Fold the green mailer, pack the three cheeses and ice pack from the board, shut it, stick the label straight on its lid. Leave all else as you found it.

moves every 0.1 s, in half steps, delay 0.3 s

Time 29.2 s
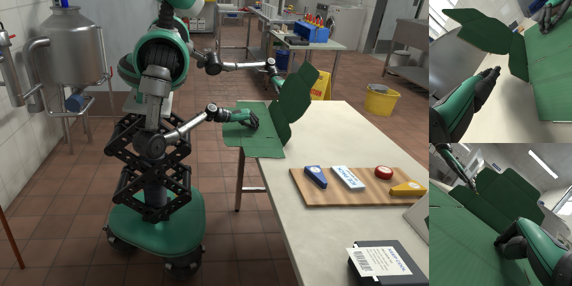C529 R550651564563577509577437512000t511549621i521548625m504556628r488548621l472549609e447635490 L593649644512595473461530587030t555396574i527357597m504347602r482356598l460378585e502604660

R502468486499496506500t504497502i499496499m500493497r500501500l500501500 L488482514502486499500e462518527
R505456484499494508500t504489503i500508502m500505499r499510502l498509502 L483476508500484500500e456518529
R505460484497492515500t504475504i502523503m500520501r499524502l498522502 L481472505500484500500
R507466482494492522500t504468503i502530502m500523499r500526501l500528500 L482472503500484500500
R508468484493492530500i500525499m501515498r501517499l501519499 L484472505500486500500
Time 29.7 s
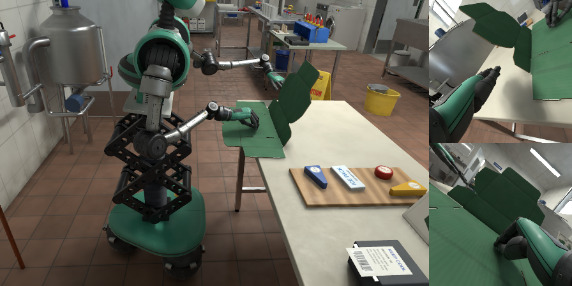C529 R550647562560580510578439514000t511547622i521546624m503553628r488548621l472550609e450634487 L591645653516596475450529582030t555396574i527357597m504347602r482356598l460378585e493608666

R508470484492490536500m501510497r501510499 L484470505500486500500
R507472487491490537500r500506499l501506499 L485472504500486500500
R506476488492492532500 L488476504500488500500
R504482492494494525500t500499500 L489482506498490501500
R501490494497496515500 L494490502
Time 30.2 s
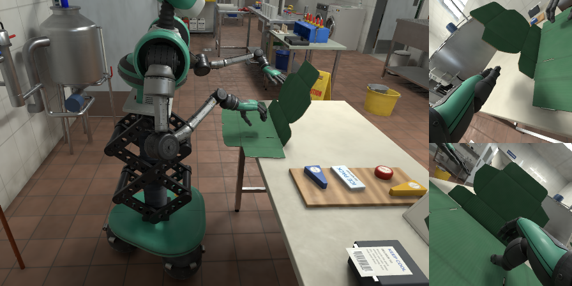C529 R551639558538592510589461523047t515516625i522578626m504577625r488577622l471578610e465633483 L587638654519596478439529574030t555396574i527357597m504347602r482356598l460378585e484611671

hold
R500500500
hold
Lt501500500i500501500
Lt514512507i499506507m500504504r500500501
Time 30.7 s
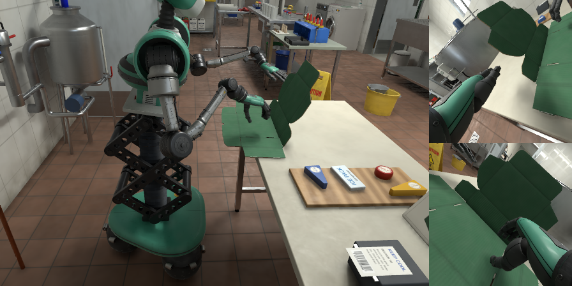C529 R551636556523597507593476528050t515514625i521579626m504580625r488580622l472582610e471632485 L585634655520596478435529570030t555396574i527357597m504347602r482356598l460378585e481611672

Lt523538524i497514513m500514512r501507507l501501502
Lt509568541i495529523m500528519r503518516l504505507
Lt470587543i496530519m500539517r504524518l508511512
Lt441580526m500530511r504521513l509514513
Lt450547509i499510505m500518504r503521509l506509508
Lt472524497l503506504
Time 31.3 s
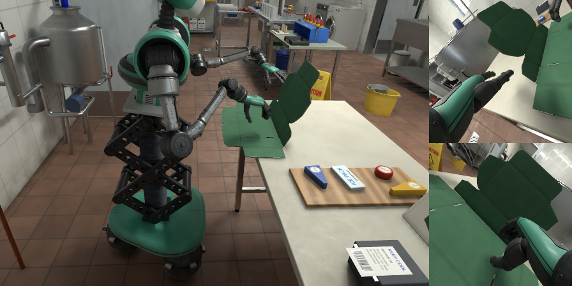C529 R551636556523597507593476528050t515514625i521579626m504580625r488580622l472582610e471632485 L585634655520596478435529570058t575446607i523378616m504369618r484368609l463380589e482611672

Lt490509497l502504503
B498500500
Ll501500500 B488498501
B473496502
L492494499 B458494503
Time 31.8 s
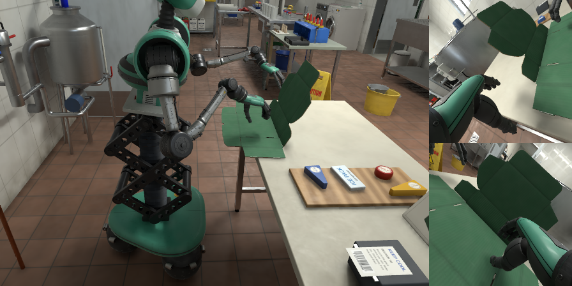C529 R551636556523597507593476528050t515514625i521579626m504580625r488580622l472582610e471632485 L585635655520596478435529570096t516511623i521394624m504394625r488393621l471396602e481611672

B449492503
B449492503
B457494502
B473496501
hold
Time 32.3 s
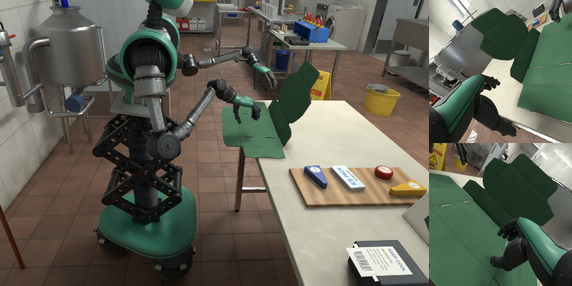C529 R533636553523597507593476529050t515514625i521579626m504580625r488580622l472582610e452632481 L566634652520596478434529569096t516512623i521394624m504394625r488393622l472396602e460611668

hold
hold
hold
hold
hold
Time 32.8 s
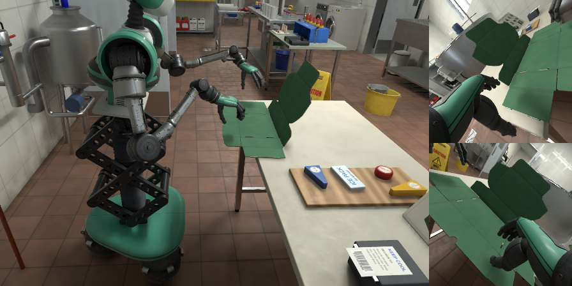C529 R525637552523597507593476529050t515514625i521579626m504580625r488580622l472582610e445632479 L557635650520596479434529569096t516512623i521394624m504394625r488393622l472396602e453611667

hold
hold
hold
hold
hold
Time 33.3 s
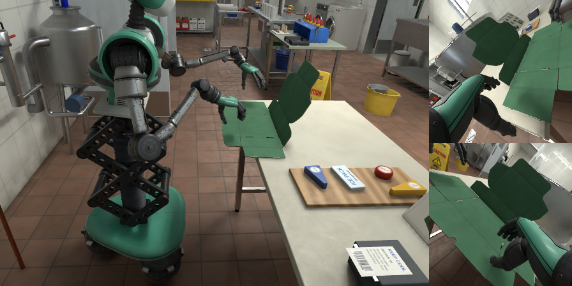C529 R524636552523597507593476529050t515514625i521579626m504580625r488580622l472582610e445632479 L557634650520596479434529569096t516512623i521394624m504394625r488393622l472396602e453611667

hold
hold
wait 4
R519500498495482504500 L477498480500496500500t499490502i500508502m500503500r500504500l500502501
R539500498492464506500 L453498458500490500500t499485502i500513501m500509500r500509500l500506503
R552498495490452510500 L433498443501488502500t500483501i500515501m500512500r500512500l500508504
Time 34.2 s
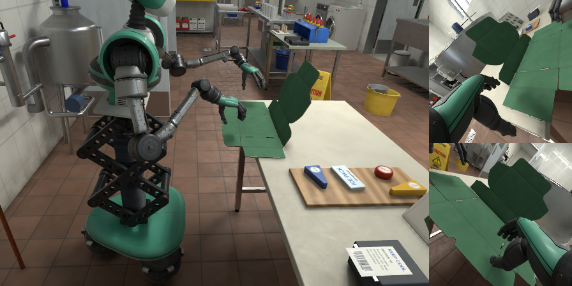C529 R524636552523597507593476529050t515514625i521579626m504580625r488580622l472582610e445632479 L557634650520596479434529569096t516512623i521394624m504394625r488393622l472396602e453611667

R556500494489446511500 L428496439501488502500t500488500i500511500m500512500r500512500
R562498495489440511500 L423496436501486502500t500489500i500511500m500512500r500512500l501505503
R565498496489438511500 L422498434498486501500t500487500i500511500m500512500r500512500l501508503
R565498496489438511500 L425498432498486501500t500492500i500511500m500512500r500512500l501511503
R563500497489442511500 L428496429500486500500t500495500i500505500m500512500r500512500l500510501
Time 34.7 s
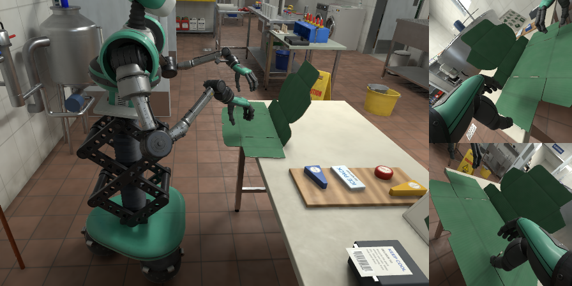C529 R535637551513599505577486562050t515514625i521579626m504580625r488580622l472582610e461624474 L543634639521596482428528563068t515493624i521412626m504408625r488408622l472404606e435616670

R559498498490448510500 L435496429501486502500t500498500i500505500m500505500r500505500l499508499
R554498498492456509500 L441500430500486500500t500498500m500504500r500504500
R546500497494466505500 L449512428495484494500m500501500l500504499e449532461
R538504503495478504500 L455526426490484487500t501486498i500508499m500505499l500502500e435540442
R528524529498490501500 L465540428487486480500t500497500i500502500m500501500
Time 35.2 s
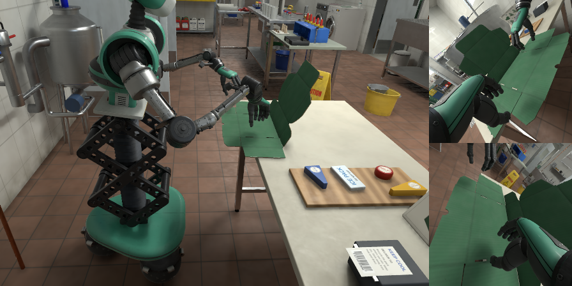C529 R551637550501600499537500593050t515514625i521579626m504580625r488580622l472582610e481613481 L525633621523596485420528553043t515483624i521424626m504424625r488423622l473420609e419619668

R520542553 L473550432486488475500t500502500i500498500
R511560550499500498500 L482558443486490475500
R506560531 L490558455490494477500
R501556512 L496554465492498483500
R500542503 L499544476495498486500
